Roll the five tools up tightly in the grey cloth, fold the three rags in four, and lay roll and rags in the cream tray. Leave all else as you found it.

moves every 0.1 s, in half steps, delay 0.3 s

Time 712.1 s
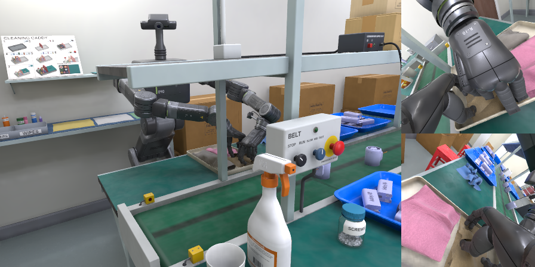C516 R535612546505599491588500547040t515520625i523576626m506573625r490541564l478540557e437549542 L545613527498600503583500555040t515480624i524424625m507425625r490459563l478460558e545548607

R497498501i500499500m500506501r500499501l501499501 Lt500499500r500501501
Rt501499500m500506500 Lt500497500
R499498502t501500500 Lt500492500i500502500m500502500l500500499
Rt500504500i499498500m500499500 Lt500488499i500505500m500505499r500500497l500500497
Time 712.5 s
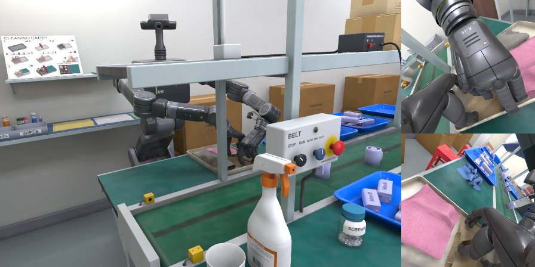C516 R535612546505599491588500547050t515512624i524579626m506577625r490540565l478540559e436549542 L545613527498600503583500555051t515489624i524422625m507422625r490459565l478460560e545548607

Rt500510499i499497499m500496499r500501498l500500498 Lt501486499i499506500m500506499
Rt501514498i499494499m500493499r500500497 Lt500492499i500505499r500500497
Rm500494499l501500497 Lt500497500i500504500m500503500r500500497l501499498
R497498501t500505500i500497500r500500497 Lt500501500m500502500l501499498
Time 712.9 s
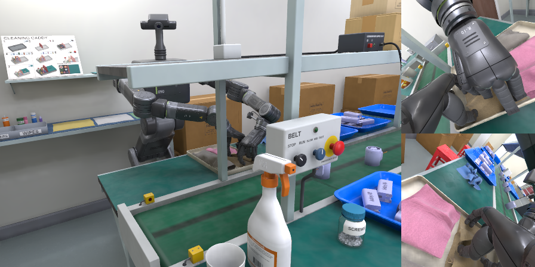C516 R535612545505599491588500547048t515514624i524577626m506577625r490540566l479539560e436549542 L545613527498600503583500555038t515479624i524425625m507425625r490460564l479460558e545548607

Rt499500501i500498501m500498501r500500497l501501497 L496496503t500502501r500499497l500499498
Rt499498501r500500497 Lm500501501r500499499l500500499
Rm500498500r500501498l500501498 Lr500499500l500501500
Ri501498500m500498500 Li500501500r500500502l500501502
